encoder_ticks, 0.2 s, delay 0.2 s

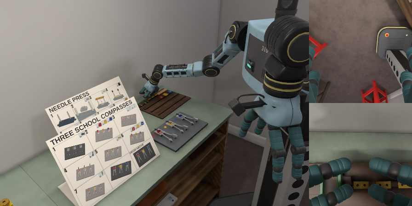R joints 10 35 13 61 17 -56 119, 468 -628 36, 32 -38 -87, -76 -64 0, 18, tips 19 -17 109, 19 17 109, -19 17 109, -19 -17 109. L joints 20 120 -6 105 -59 97 -80, 352 447 469, 0 0 -100, 0 -100 0, 112, tips 19 66 131, 19 -66 131, -19 -66 131, -19 66 131. Torso joints 793. Base. Camera 622 794 814, -12 -85 -51, -98 17 -5
2161,2451,2192,2747,2246,1411,3403,18,19,-17,109,19,17,109,-19,17,109,-19,-17,109,2277,3412,1978,3241,1382,3154,1136,112,19,66,131,19,-66,131,-19,-66,131,-19,66,131,793,0,0,2048

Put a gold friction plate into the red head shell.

2182,2442,2182,2694,2238,1450,3395,18,19,-17,109,19,17,109,-19,17,109,-19,-17,109,2277,3412,1977,3241,1382,3155,1136,112,19,66,131,19,-66,131,-19,-66,131,-19,66,131,793,0,0,2048
